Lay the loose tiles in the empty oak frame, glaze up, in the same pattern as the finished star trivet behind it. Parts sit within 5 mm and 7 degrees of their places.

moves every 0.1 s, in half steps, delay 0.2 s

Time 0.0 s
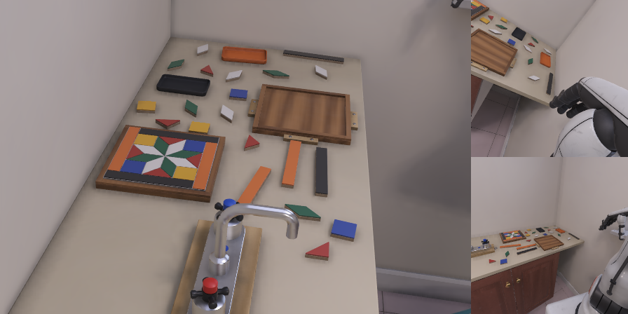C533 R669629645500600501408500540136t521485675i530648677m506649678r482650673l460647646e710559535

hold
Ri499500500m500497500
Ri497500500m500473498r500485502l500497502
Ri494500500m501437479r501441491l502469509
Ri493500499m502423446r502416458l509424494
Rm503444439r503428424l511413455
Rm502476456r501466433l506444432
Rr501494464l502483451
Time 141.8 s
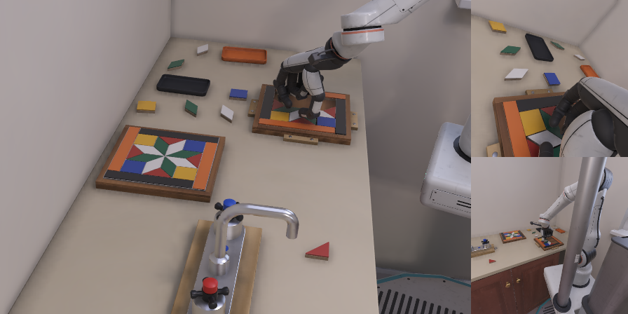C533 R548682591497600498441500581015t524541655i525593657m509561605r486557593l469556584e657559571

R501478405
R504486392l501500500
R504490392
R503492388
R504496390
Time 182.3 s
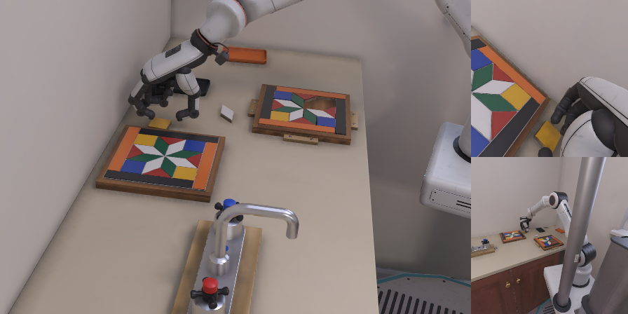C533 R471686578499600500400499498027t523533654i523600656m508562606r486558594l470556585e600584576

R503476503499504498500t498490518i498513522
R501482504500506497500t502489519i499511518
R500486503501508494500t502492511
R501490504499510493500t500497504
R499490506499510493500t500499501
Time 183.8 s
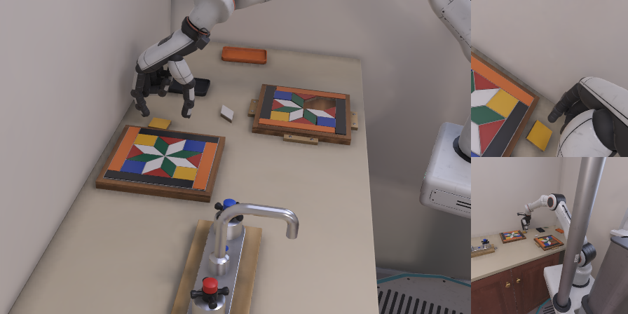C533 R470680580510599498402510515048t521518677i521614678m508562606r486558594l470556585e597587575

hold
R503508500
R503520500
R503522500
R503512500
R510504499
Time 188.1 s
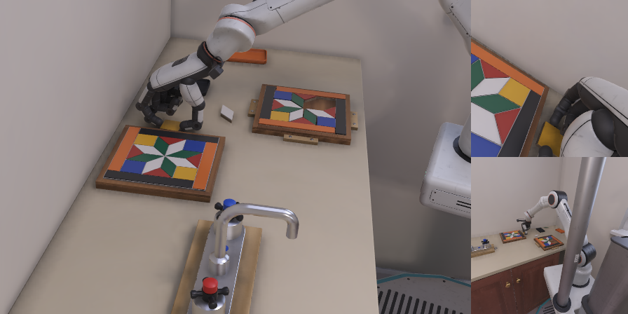C533 R474691577499600500402500522021t524536655i524596656m508562606r486558594l470556585e602583572

Rt500502499i500497499m500500499
Rt500507497i501492496m501500496r499500496l500500497
Rt501512495i502488494m501500495l501500496
Rt501513495i502487494m500500495r500500496
Rt501515495i502486494m500500495r500500496l501501496
R503492500m500500496r500501496
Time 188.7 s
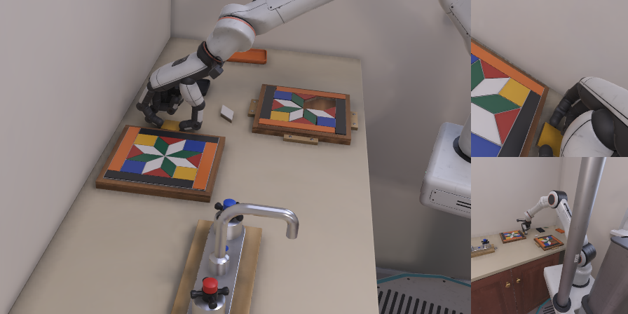C533 R474690577499600500402500522020t524536655i524595657m509562601r486557590l470556581e602583572

R504482502m500500496r500501496l501501497
R515462506501504502500m500500496r500501496l500501497
R532450513500512500500
R555450522500524500500m500500496r500501496l500501497
R575462531500534500500
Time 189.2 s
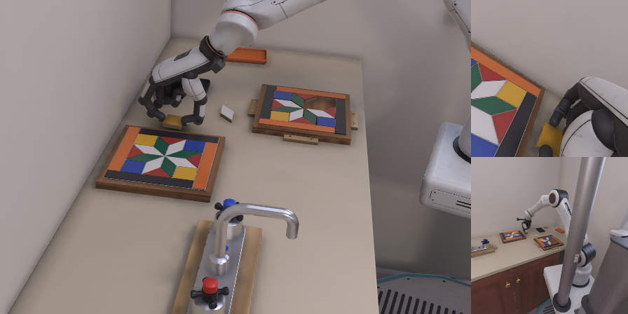C533 R477684578499600500403499526020t524536655i524595657m509562594r486558584l470558576e606579572

R585474533500538500500m500501497r499501497l500501497
R588482536502540499500
R585488536500540497500m500502498r499502498l500501498
R584490534500538497500
R588492536502538496500
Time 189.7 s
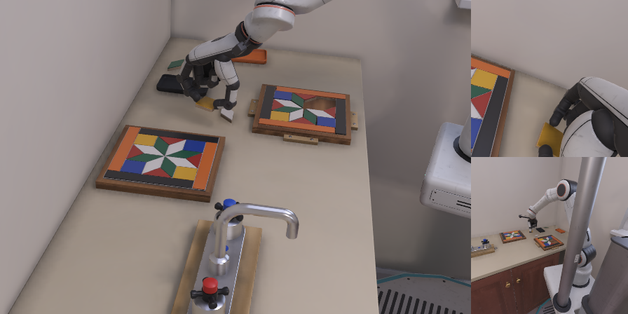C533 R498678586497600499418499557021t524536655i524595657m509563590r486559580l469559573e622568571

R586494535502538496500
R585496536502540496500
R585498536502540496500
R586500535500538497500
R586500535500538497500
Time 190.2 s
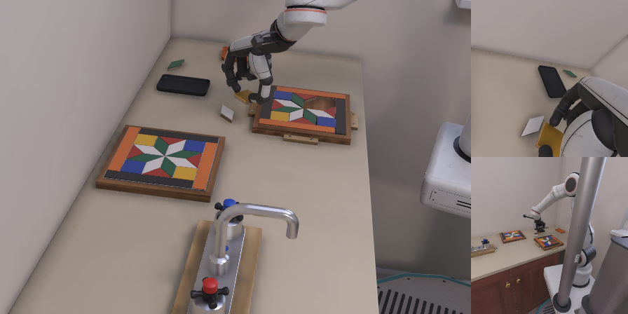C533 R521676596498600499443499582021t524536655i524595657m509564589r485560580l469559572e636563571

R588500536502540496500
R585502536502540496500
R585506536500538497500
R585506536500538497500
R586508535500540497500
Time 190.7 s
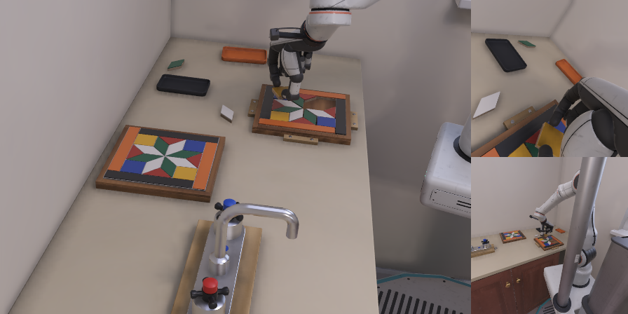C533 R543677605497600499476500597021t524536655i524595657m509564589r485560580l469559572e646560571

R586510535500540497500
R578516531500536497500
R567520527502530496500
R546522521502522496500
R530524514500514497500
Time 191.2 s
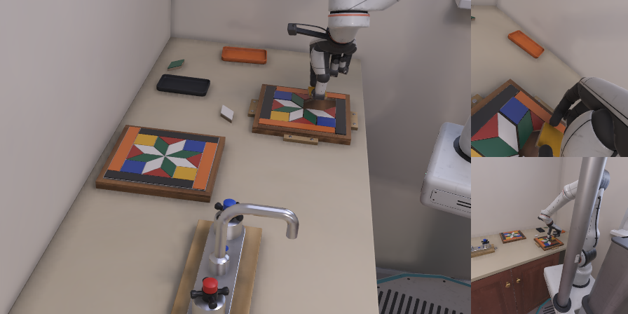C533 R564681613498600500509500600021t524536655i524595657m509564589r485560580l469559572e653559572

R515516506
hold
hold
hold
R500500503500502500500
R501500504498504501500
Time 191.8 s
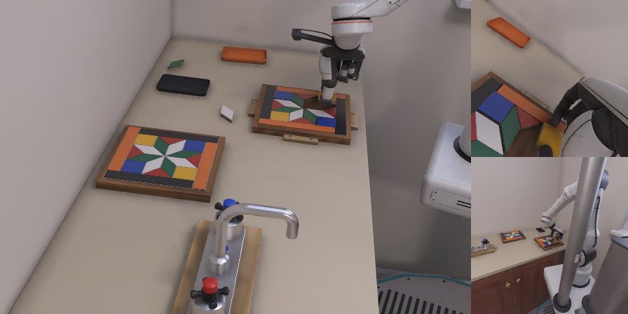C533 R568684615499600500515500599021t524536655i524595657m509564589r485560580l469559572e652560572

R503502503
R501504502
R501510502
R501512502
R504508502
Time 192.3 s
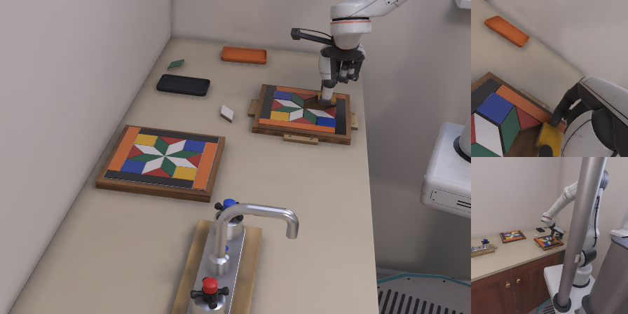C533 R568685615498600499516501599021t524536655i524595657m509564589r485560580l469559572e650560572

R505502503t501511496i502489496
Rt500504499i500496499
Rt500499500i500501500
Rt500498500i500502500
Rt500497500i500503500
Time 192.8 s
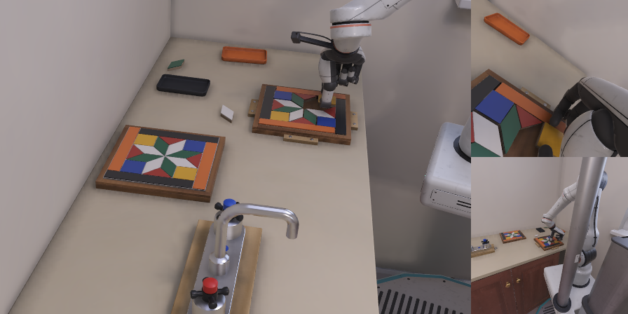C533 R568687616498600499517501599022t524536655i524595657m509564589r485560580l469559572e650560572

Rt499495500i499505500m500499504r500499502l500499502
Rt499498500m500498509r501496505l501496504
Rm500497511r500498508l500498506
Rm500500509r500499505l501499504
Rm500500505r500500503l501500503
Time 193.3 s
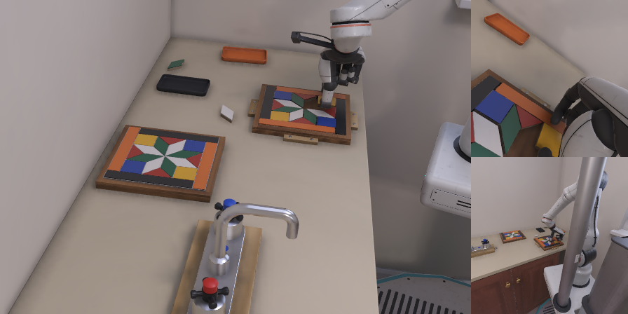C533 R568687616498600499517501599027t523532655i523600657m509562596r486558583l469557575e650560572

Rr500500503l501500502
Rl500500502
Rr500500503l500500502
Rr500500502l500500502
hold
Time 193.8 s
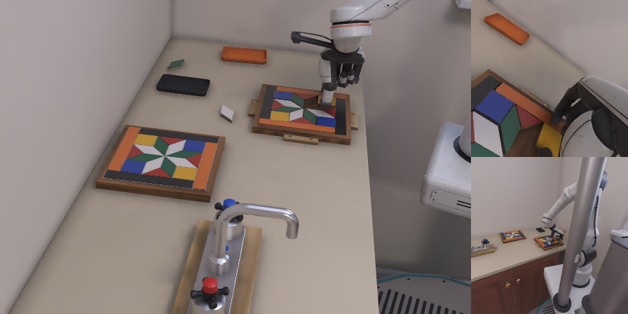C533 R568687615498600499517501599027t523533655i523600657m509562602r486558590l469556580e650560572

R503498500r500500501l501499502
R503490500
R500480503t500499500i500502500m500500501r500500501
R490464506500496503500t496494510i498507510m500500502r500500502l500500501
R476454512499494506500t498491517i498512520m500500502l500500502
R450452524501488510500t500490518i499508517m500500502
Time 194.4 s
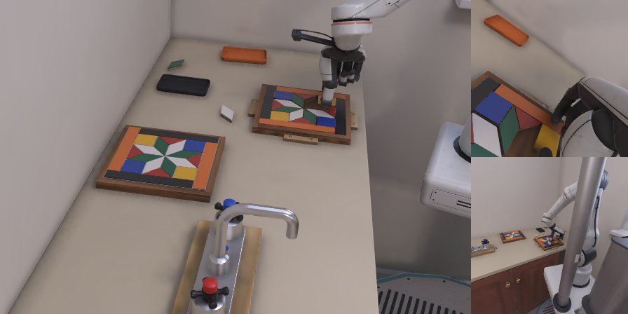C533 R568684616498600499516501599028t523532655i523601657m509561603r486557592l470555583e653559572

R425460534500482513500t503493511
R411470540497478515500t501497505i500502503
R407480541497476518500t501499501
R408486543497476518500t500499500
R407488544498476520500t501497500
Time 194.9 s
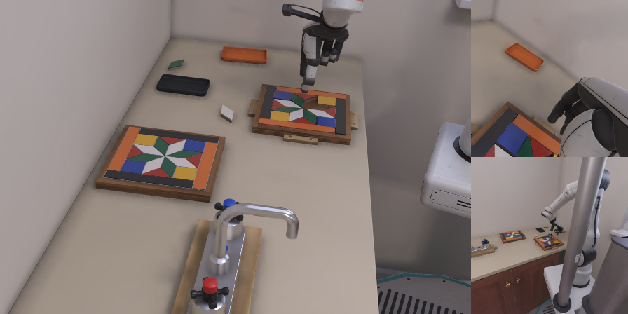C533 R550673624488599497501503600045t522520676i521613677m509561605r486557593l469555584e650560574

R407492544497476518500t498498501
R405494545495476519500t498499501
R405498545495476519500
R405498545494476521500
R405500545493476519500
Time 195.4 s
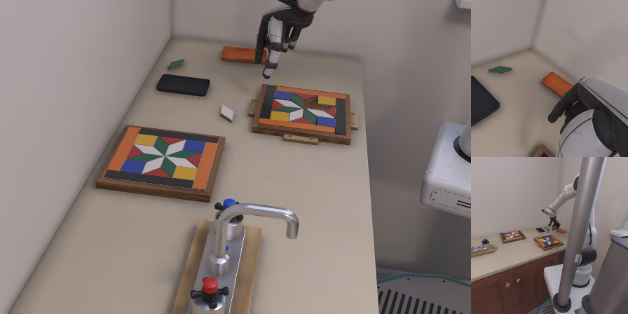C533 R524671635475596489477506597048t521518677i521614678m509561605r486557593l469555584e637563580

R406500547493476519500
R414504543494480518500
R418504542493480516500
R421508540493480516500
R420510541493480516500
